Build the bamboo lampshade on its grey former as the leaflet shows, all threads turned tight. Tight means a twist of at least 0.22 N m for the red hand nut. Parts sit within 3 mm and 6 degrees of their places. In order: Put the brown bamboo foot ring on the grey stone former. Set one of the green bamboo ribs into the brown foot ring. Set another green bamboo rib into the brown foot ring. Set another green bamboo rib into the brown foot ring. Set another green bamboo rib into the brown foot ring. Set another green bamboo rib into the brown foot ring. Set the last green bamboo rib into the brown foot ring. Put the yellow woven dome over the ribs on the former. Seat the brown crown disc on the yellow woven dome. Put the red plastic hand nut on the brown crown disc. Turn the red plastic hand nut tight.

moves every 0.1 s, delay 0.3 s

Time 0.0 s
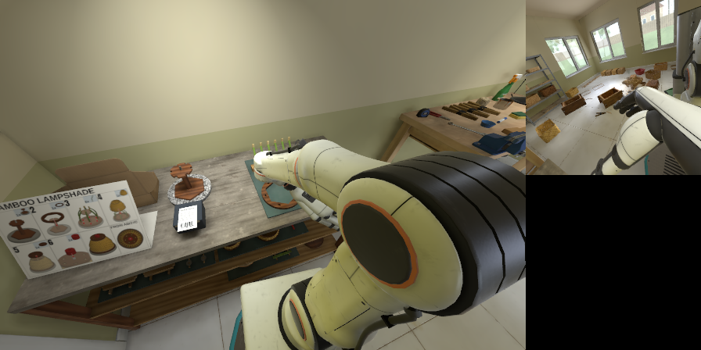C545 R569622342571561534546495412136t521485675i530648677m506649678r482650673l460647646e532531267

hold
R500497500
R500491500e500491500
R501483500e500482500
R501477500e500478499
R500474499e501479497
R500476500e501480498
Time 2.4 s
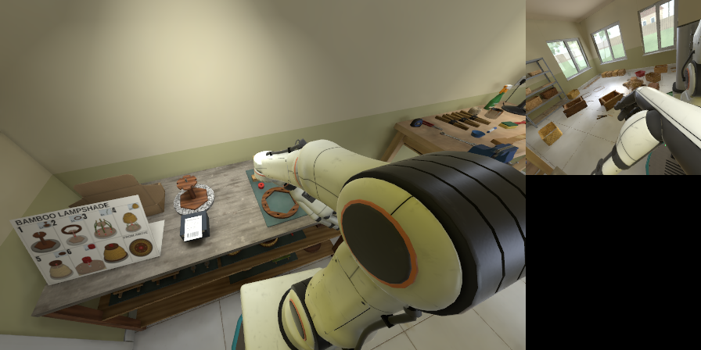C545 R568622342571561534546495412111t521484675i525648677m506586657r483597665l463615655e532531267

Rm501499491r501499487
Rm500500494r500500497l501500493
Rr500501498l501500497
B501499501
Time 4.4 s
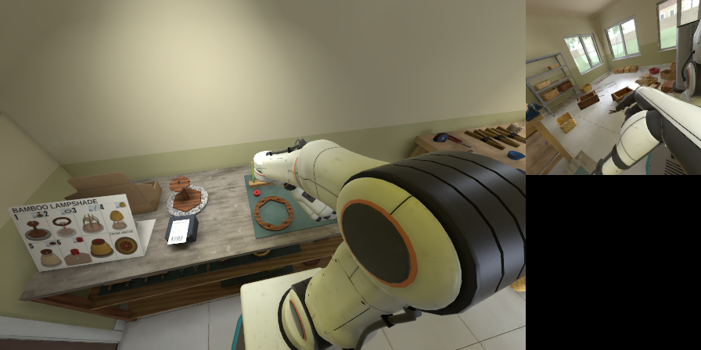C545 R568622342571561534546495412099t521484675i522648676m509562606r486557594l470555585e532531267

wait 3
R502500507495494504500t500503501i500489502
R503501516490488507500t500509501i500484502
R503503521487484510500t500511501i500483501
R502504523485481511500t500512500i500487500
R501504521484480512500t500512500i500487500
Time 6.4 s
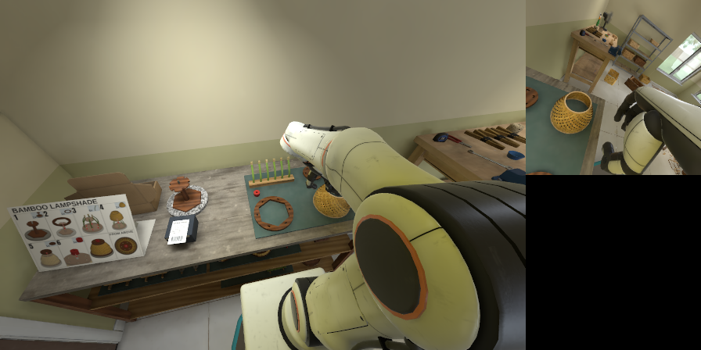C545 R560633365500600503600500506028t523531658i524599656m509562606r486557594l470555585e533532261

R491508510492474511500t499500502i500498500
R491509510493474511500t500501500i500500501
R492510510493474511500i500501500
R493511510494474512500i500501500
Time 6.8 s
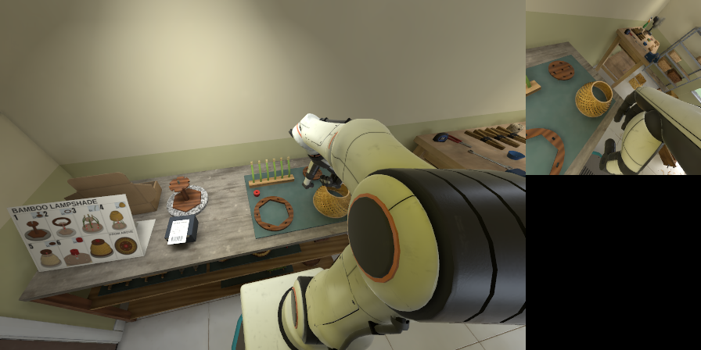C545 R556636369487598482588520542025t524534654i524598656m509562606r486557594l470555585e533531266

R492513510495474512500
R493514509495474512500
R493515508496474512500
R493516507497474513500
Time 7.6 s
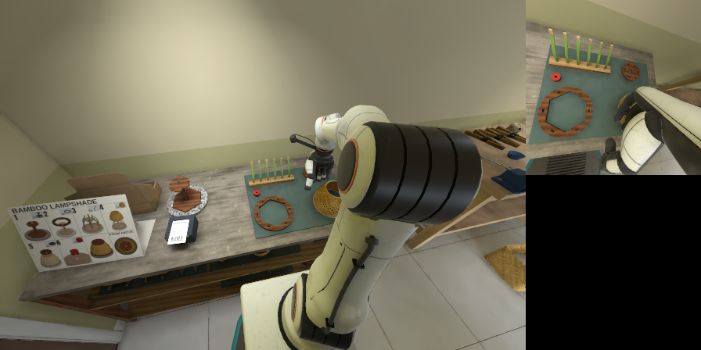C545 R549647375484586451526551582024t524534655i524598657m509562606r486557594l470555585e537534285

hold
R500500500
hold
R498504500499494503500
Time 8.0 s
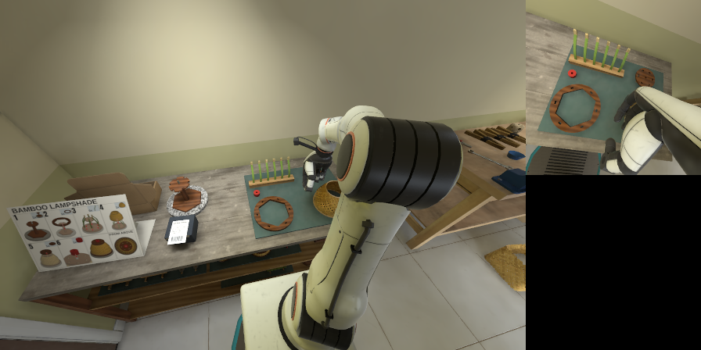C545 R548649376485584448511553584024t524534655i524598657m509562606r486557594l470555585e538535289

R495511502499483507500
R493517503499476511500
R492518503499473513500
R493518502500474513500
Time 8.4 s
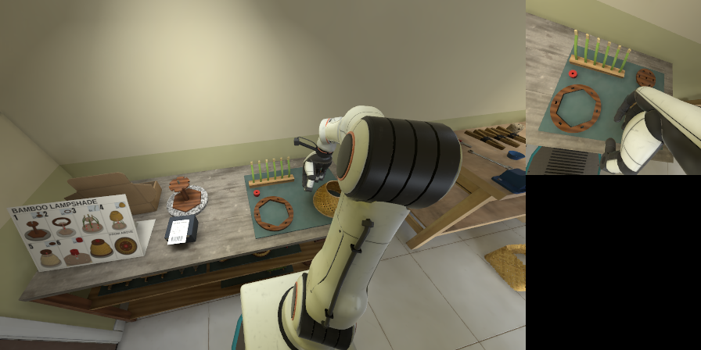C545 R547651376486583447503554584024t524534655i524598657m509562606r486557594l470555585e539536293

R493518501502474513500
R492518500503474514500
R492517500503474514500
R492518499503475514500
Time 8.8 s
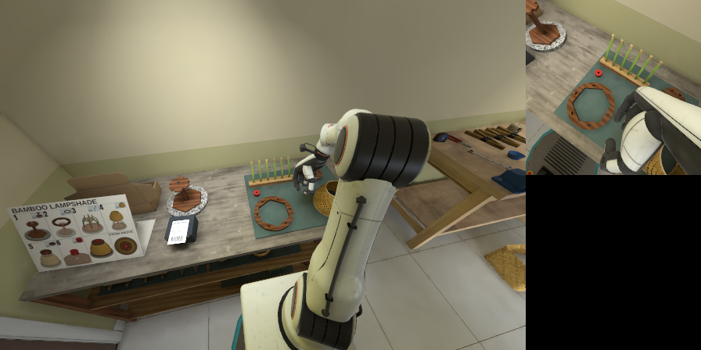C545 R545658377494581442465553577024t524534655i524598657m509562606r486557594l470555585e543540303

R492518499504475514500
R493519499505475515500
R493519498506476515500
R493521498506476515500
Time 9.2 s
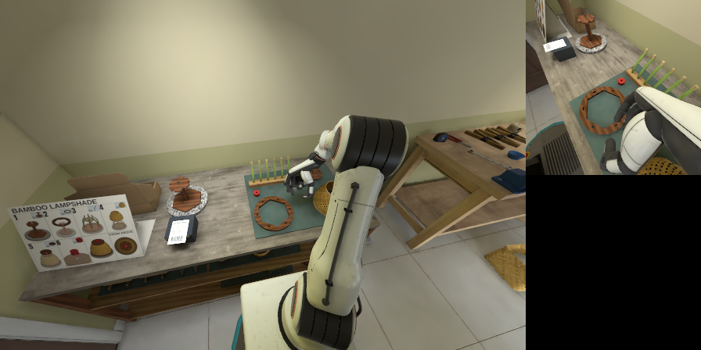C545 R542666378501583444428539557024t524534655i524598657m509562606r486557594l470555585e546547314

R492522498507476514500
R493526497506479513500
R496532497505483510500
R498533497503489507500
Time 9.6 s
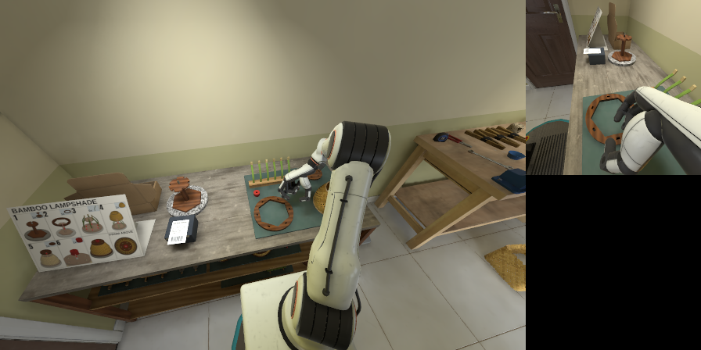C545 R539675378502588452405517527024t524534655i524598657m509562606r486557594l470555585e549555324

R499527497
R500517499
R500507499
hold
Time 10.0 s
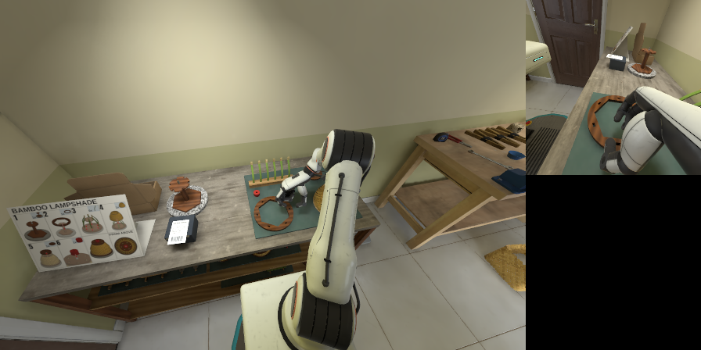C545 R536688378500591459400500501024t524534655i524598657m509562606r486557594l470555585e550565333

R500499499
hold
hold
hold
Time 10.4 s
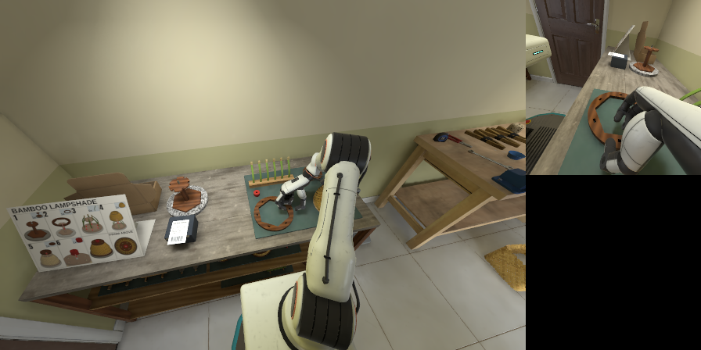C545 R536693378500591459400500501024t524534655i524598657m509562606r486557594l470555585e551568335

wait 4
R500498498
hold
R500499499
hold
R500502500
R501512502501499500500
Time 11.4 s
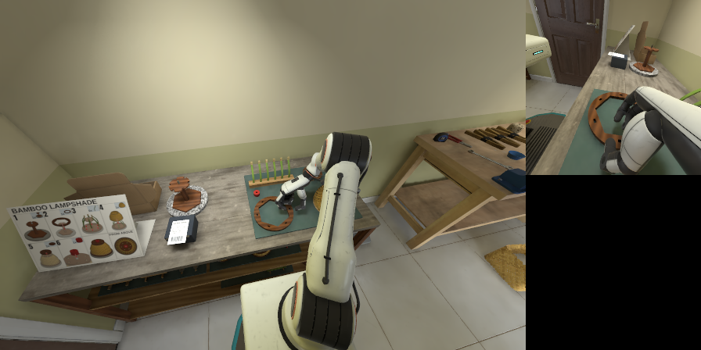C545 R536693377500591459400500501024t524534655i524598657m509562606r486557594l470555585e551568334

R502523503501499499500
R501525502
R500520500
R500510499
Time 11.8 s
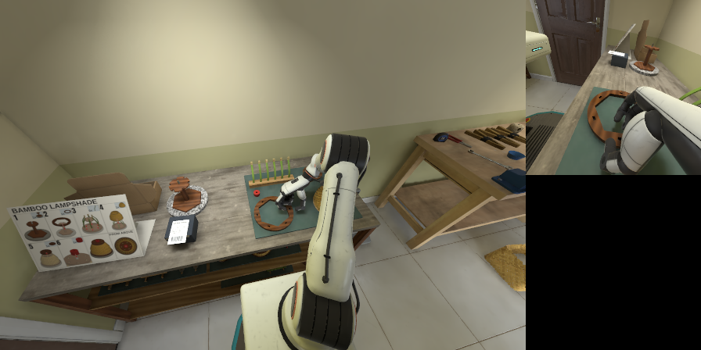C545 R537697378500591460400500500024t524534655i524598657m509562606r486557594l470555585e551569336

R500502499
hold
hold
Rt500506500i500496500
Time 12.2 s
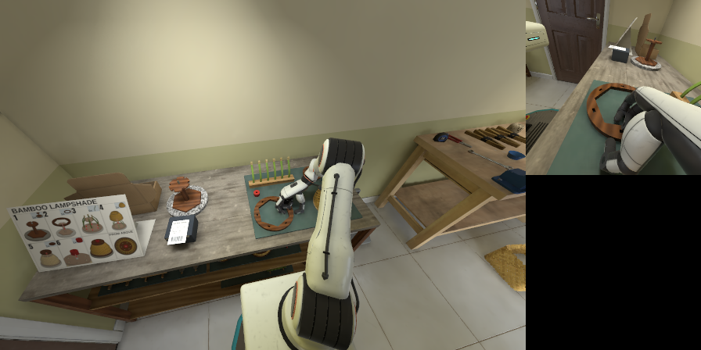C545 R537704379501591459400501500024t524535654i524598656m509562606r486557594l470555585e552575339

hold
Ri500496500
Ri500496501
Rt499497500i500496501
Ri501496500
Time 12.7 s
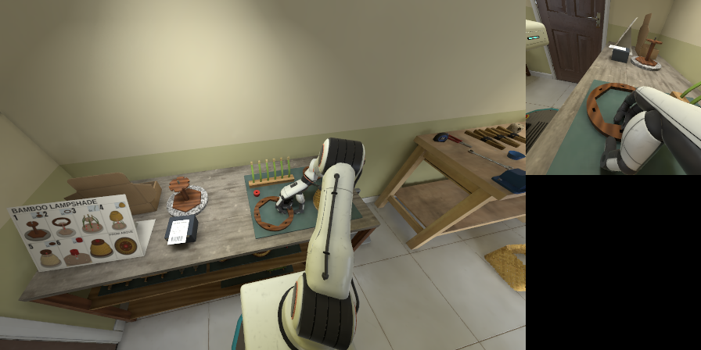C545 R537704379501592460400501500018t524539654i524595656m509562605r486557594l470555585e552574339

Rt500497500i501495500
hold
Ri500496501
Ri500496501
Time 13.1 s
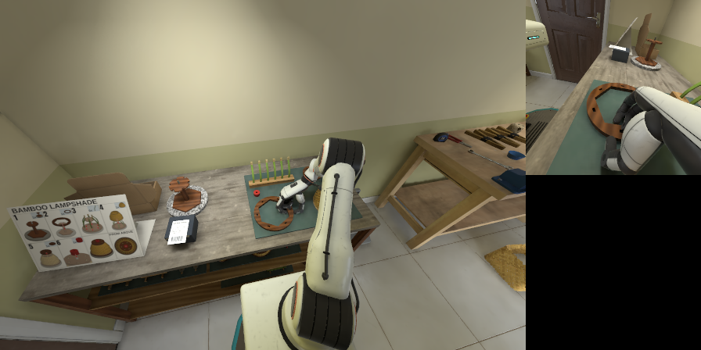C545 R537704379501592460400501500017t524538654i525591656m509562605r486557594l470555585e552574339

Ri500495500
Rt500506500i500497499
Rt501513497i501492495m500500496r500501497l500501497
Rt502520494i503486492m500499495r500500496l501501496
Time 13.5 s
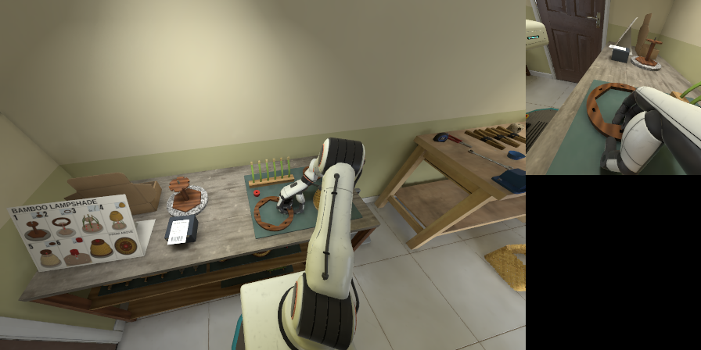C545 R537704379501592460400501500015t524537654i525585657m509562605r486557594l470555585e552574339

R500497499t502520493i504483491r500500496
R500491499t502521493i504481491m500500495r500500496l501501496
R500484499i503481490m500500495r500500496
R500479499t501518493i501482490r500501496l501501497
